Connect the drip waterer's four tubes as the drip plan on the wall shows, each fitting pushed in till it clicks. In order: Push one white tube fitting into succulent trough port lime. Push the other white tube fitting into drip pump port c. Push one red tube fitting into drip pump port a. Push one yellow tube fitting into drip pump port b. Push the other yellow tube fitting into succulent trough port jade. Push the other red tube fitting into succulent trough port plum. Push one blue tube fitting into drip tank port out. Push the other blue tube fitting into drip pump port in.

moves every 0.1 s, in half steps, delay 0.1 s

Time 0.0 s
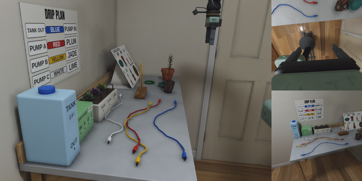C518 R596525530500600500515500599110e653446462

hold
B505500500
B519500500
B534500500
B541500500
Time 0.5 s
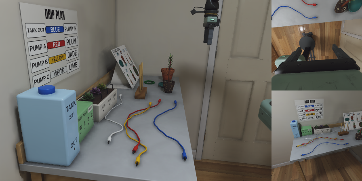C518 R591524530500600500515500599110e649446463

B537500500
B525500499
hold
hold
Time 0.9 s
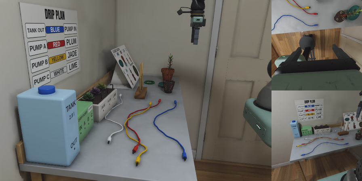C518 R577525533500600500515500599110e634446465

hold
hold
hold
hold
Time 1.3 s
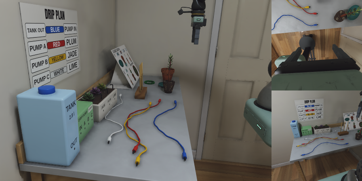C518 R578525533500600500515500599110e634446465

R488500491500500500480
R475502483500500500460
R451510470500500500460
R428520460500502500469
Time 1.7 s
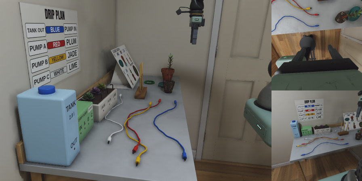C518 R574525530500600500516500599070e634446465

R406536461500508502500
R395550469500516506479
R391560481502530510500
R390568489503542514500
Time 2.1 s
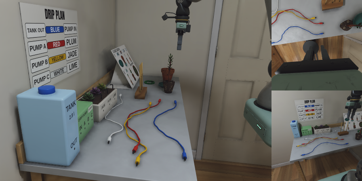C518 R553534523498600500525500597028e625449469

R392572499505550518500
R397574509505552518500
R399576517507552518500
R401580523509554518500
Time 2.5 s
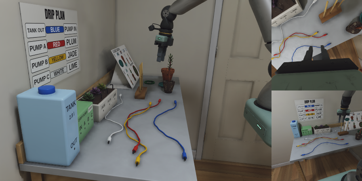C518 R530550523487599507558502581028e609455474

R402580529511554517500
R406580535513554515500
R410580542515554515500
R412580548515554513500
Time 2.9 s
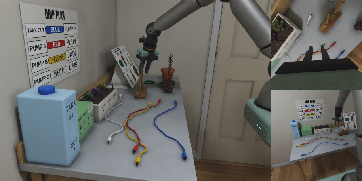C518 R509568530482596521585504552028e590467475

R415578554515550511500
R419578558516548509500
R423574562514536507500
R427570564510522504500
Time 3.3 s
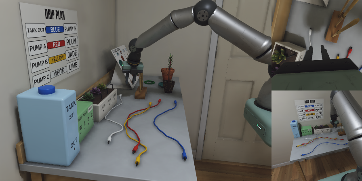C518 R490585541487592537598506518028e568490473

R441556565506510502500
R457540558
R472524543
R485514527
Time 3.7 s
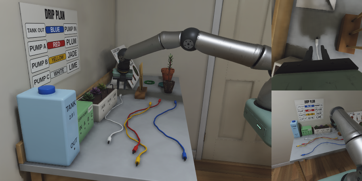C518 R479596554489591541599507512028e559517483

R493504514
hold
R500500502
hold
R500502502
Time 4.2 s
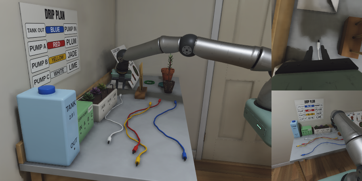C518 R477597556489590541599507512028e559523487

R502508502
R502518504
R502530506
R502540510498500500500
